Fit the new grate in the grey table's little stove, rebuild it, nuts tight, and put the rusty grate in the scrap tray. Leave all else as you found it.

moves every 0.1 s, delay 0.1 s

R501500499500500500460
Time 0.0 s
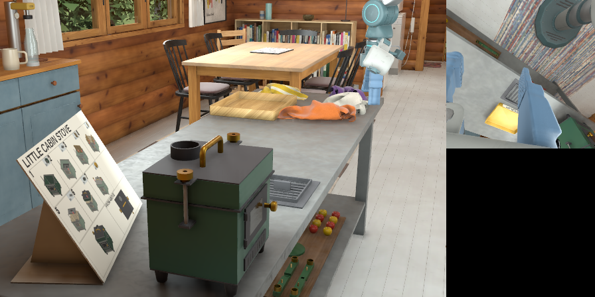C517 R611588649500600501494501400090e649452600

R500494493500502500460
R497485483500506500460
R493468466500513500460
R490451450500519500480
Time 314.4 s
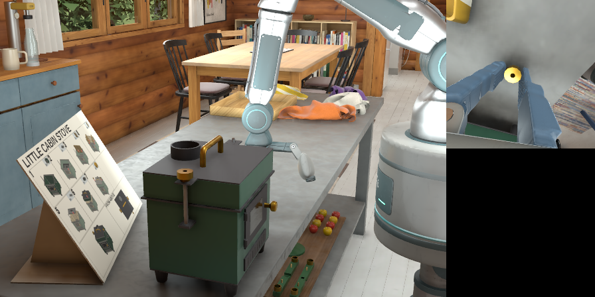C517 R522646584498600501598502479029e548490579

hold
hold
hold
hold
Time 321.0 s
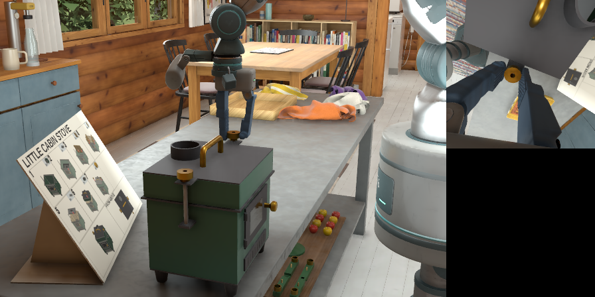C517 R503587554499600499406499535029e576462561

R505497504500558500500
R503497502501538500500
R500497501500516500500
R499497500
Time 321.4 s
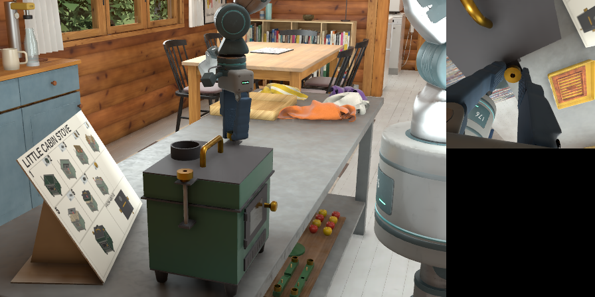C517 R505587556499600500455500589029e578461562

hold
R499497500500500501500
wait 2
R499498500
R499500500500500501514
R499500500500500501512
hold
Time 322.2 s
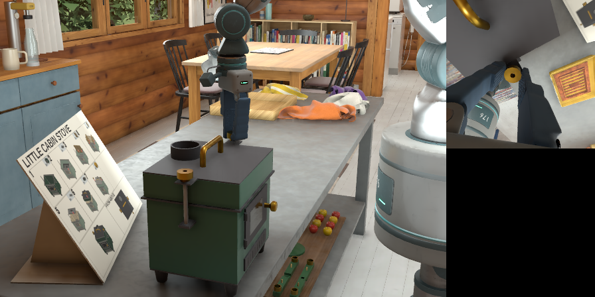C517 R505587556499600500457499590029e578461562

hold
R500500500500499500500
R500500502500496500500
R499501503500489500500
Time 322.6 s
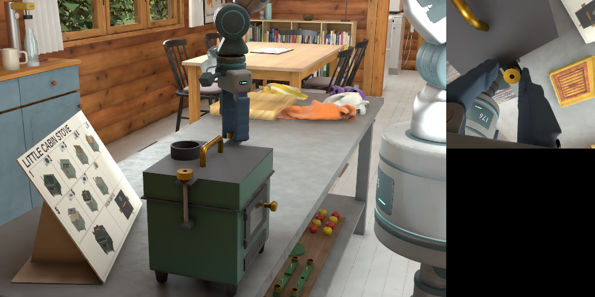C517 R505587556499600500457499590041e578461562

R497501500500471500500
R495501496500452500500
R495501493500441500500
R497501492500439500500
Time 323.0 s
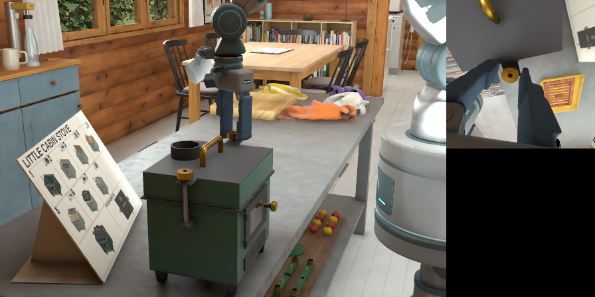C517 R503587556499600500427499568041e576462561

R499500491500439501500
R501500490500439501500
R503500490500439500500
R505501491500440500500
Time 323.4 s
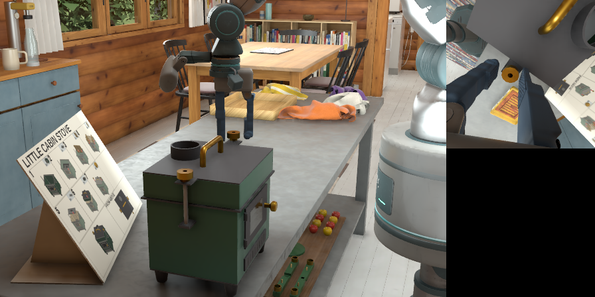C517 R502587552499600500401499489041e576462560

R506501493500440500500
R508500494499440500500
R510500496500439500500
R510500497500439500500
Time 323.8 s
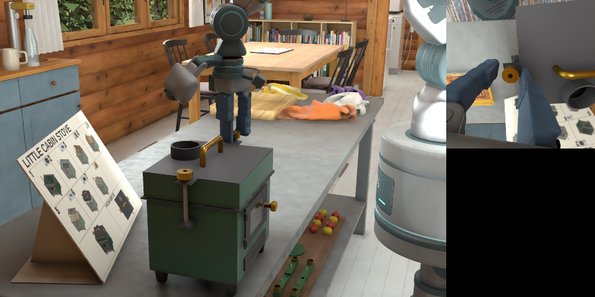C517 R504587549499600501442500418041e577462558

R511501499500439500500
R510501501500440499500
R510501504500440499500
R510500506500439499500
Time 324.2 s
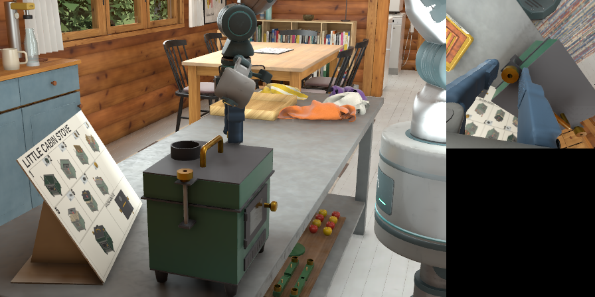C517 R508587548499600501524501403041e579460558

R509500508500439500500
R507500509500440500500
R505501509501440500500
R502501509501439500500
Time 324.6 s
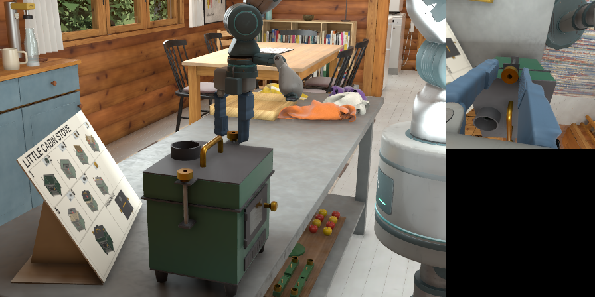C517 R511587551499600500589501454041e581459559

R501501510501439500500
R499500510501439500500
R497500510501439500500
R495501508501439500500
